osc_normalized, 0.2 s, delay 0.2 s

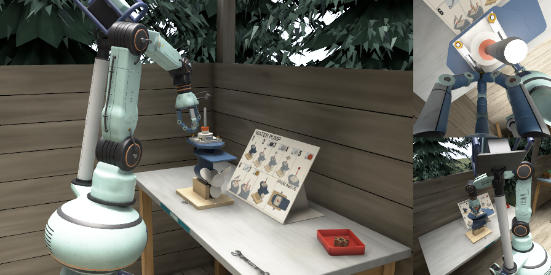R 305 135 1011, 14 -15 -98, -92 -39 -7, 6, tips 0 -14 144, 8 5 143, -8 4 143. Base. Camera -430 -1376 1313, 46 87 -20, 88 -47 0

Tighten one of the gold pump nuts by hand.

[-0.001, 0.002, -0.016, 0.000, 0.000, 0.000, 0.73, 0.000, 0.000, 0.000, 0.000, 0.000, 0.000, 0.000, 0.000, 0.000, 0.000, 0.000, 0.000]
